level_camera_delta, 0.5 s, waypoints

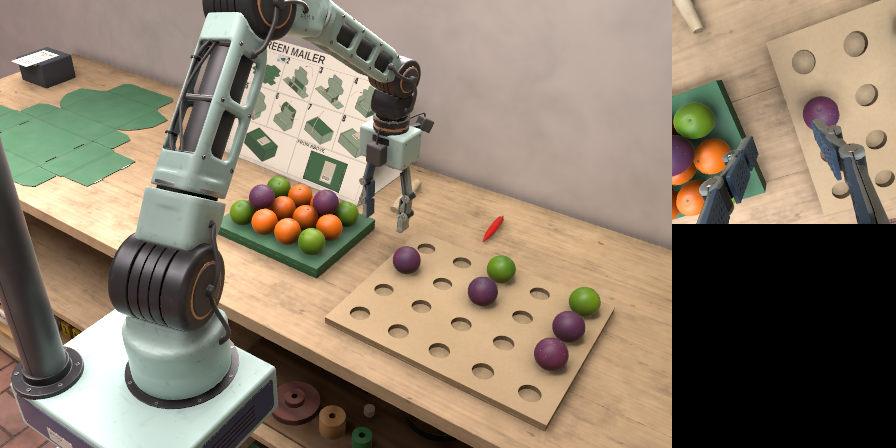R 98 724 1100, -1 100 1, 78 1 -63, 67. Base. Camera 842, 0 56 83, 100 0 0

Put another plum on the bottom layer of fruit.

R541526462499503500500
